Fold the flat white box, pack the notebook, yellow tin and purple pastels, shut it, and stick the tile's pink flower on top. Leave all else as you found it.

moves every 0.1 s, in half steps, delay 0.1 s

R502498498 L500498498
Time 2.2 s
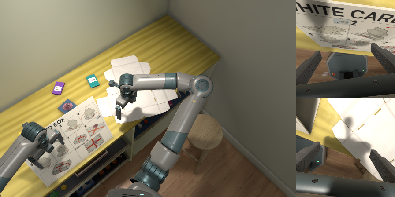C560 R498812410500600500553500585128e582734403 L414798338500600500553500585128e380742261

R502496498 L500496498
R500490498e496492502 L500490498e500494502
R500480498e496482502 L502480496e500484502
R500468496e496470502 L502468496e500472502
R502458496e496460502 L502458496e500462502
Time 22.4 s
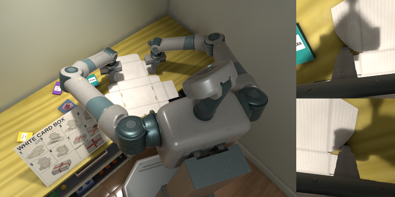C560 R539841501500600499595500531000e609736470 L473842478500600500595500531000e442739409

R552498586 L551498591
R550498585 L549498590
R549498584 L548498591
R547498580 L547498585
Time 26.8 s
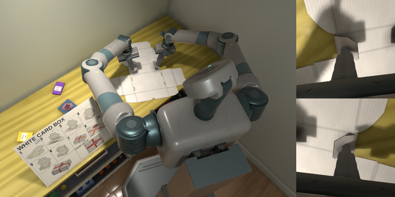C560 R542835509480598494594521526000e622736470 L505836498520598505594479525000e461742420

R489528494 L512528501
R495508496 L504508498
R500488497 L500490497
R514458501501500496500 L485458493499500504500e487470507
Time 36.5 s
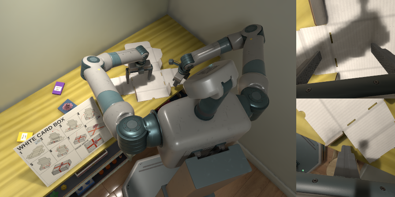C560 R572828467490599509544496590008e650717470 L514838476500600500596500526128e459738421

R505500504510450500540 L500548497
R504500501510452500540 L497534498
R504500501510452500540e517504495 L500526497
R505504504508452499540
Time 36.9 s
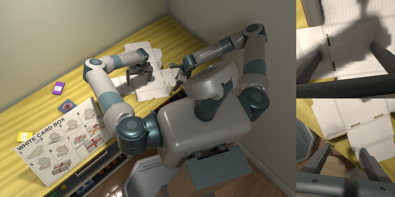C560 R572828467488598512517490598088e651716470 L514842477500600501596500527128e460740421

R502504507507452501539
R504502508507452501500e515504494
R499502504510452500500e522514492
R474508500510458500500
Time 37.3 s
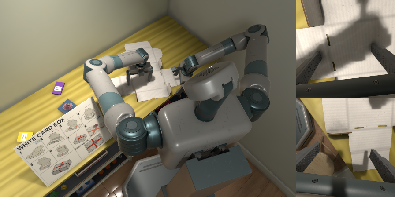C560 R573829468484598513489486598127e654717469 L514842477500600500596500527128e460740421

R447516496512468501500
R432520495509482502500
R435520492506492502500 L498526496500500500500
R455512495504498501500
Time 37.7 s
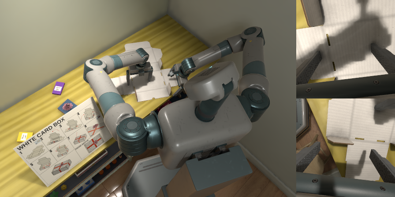C560 R564831468482597515475480595127e647722470 L514842477500600500596500527128e460740421

hold
L500526497
hold
hold
hold
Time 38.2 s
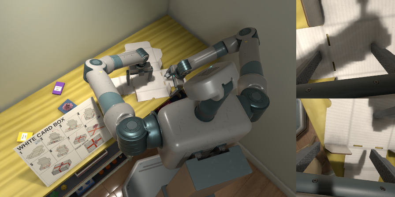C560 R561832467481597516475479595127e645723470 L514842477500600500596500527128e460740421

hold
R500500503
hold
hold
R499500502
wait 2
R494500511
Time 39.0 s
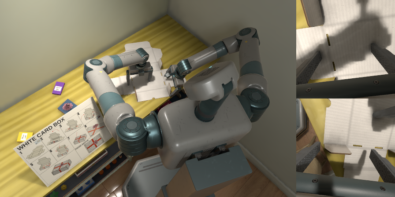C560 R562832468481597516475479595127e645723470 L514842477500600500596500527128e460740421

R490496520
R488476529500502500500
R488454534
R487438546
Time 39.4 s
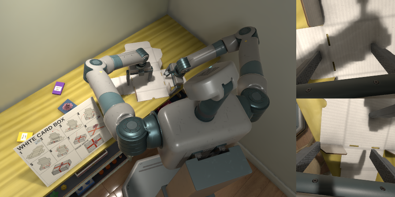C560 R560830471482597516476480595128e644721471 L514842477500600500596500527128e460740421

R483438563
R477450581502500501500
R474464591e479468507 L499526494
R472486597e472484506
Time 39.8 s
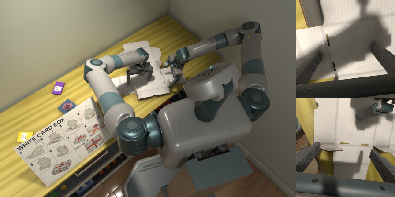C560 R557820481482597514476482595128e643713472 L514842477500600501596500527128e461741421

R475506597e467496507
R478522587
R483530576504500501500
R484520572492500497500
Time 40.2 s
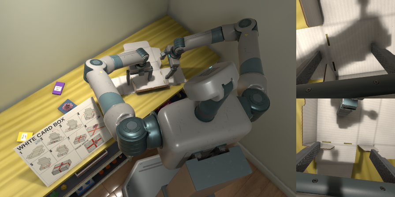C560 R553821495482597514476482595127e637712473 L514842477500600501596500527128e461741421

R483508573481498492500
R479514572471498492500
R481532564463496492500
R486556540461496492500
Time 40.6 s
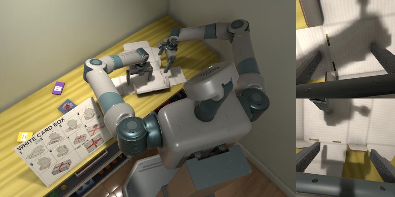C560 R551824506487599499474498597127e627718474 L514842477500600500596500527128e460741421

R494566518459496491500
R499554492466498491500
R504526475477498494500
R508488468490500497500e503494500
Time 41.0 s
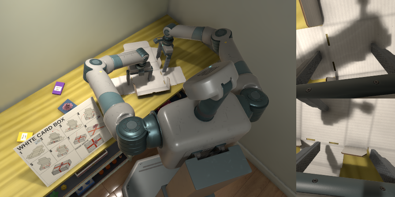C560 R550833507492597478473519594127e614731471 L514842477500600500596500527128e460741421

R509456466e528462509
R513440454e546446513
R517438440e555444510
R522450423
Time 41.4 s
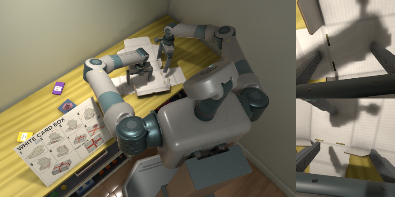C560 R551824502491597478473519594128e621723473 L515842477500600500596500526128e460740421

R525464410
R495508516500500500500e478516498 L500500500
R488524541
hold
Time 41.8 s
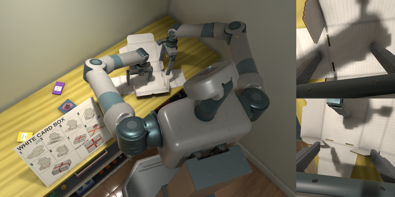C560 R553822499491597479473518595128e624720474 L515842477500600500597500526128e460740421

hold
hold
hold
R504510518500504500500 L500504497
